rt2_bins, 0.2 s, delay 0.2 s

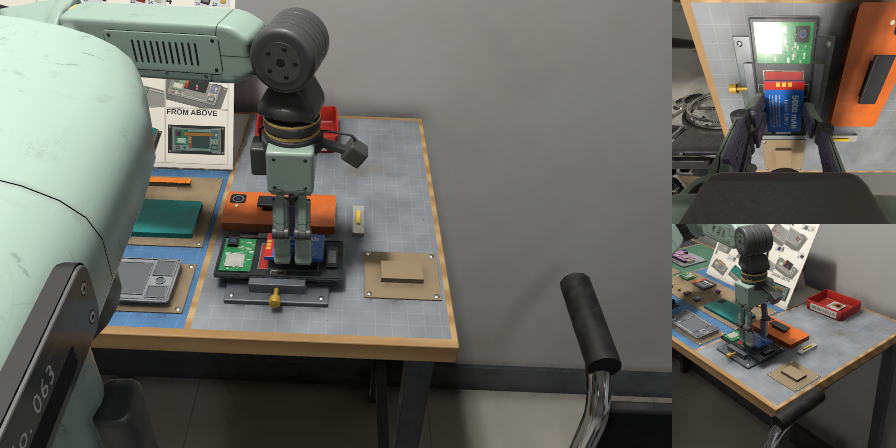R 493 -251 60, 0 0 -100, 100 -5 0, 47. Base. Camera -126 -280 559, 79 -3 -61, -2 -100 3

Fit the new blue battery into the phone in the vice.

0 128 128 127 128 128 128 175 128 128 128
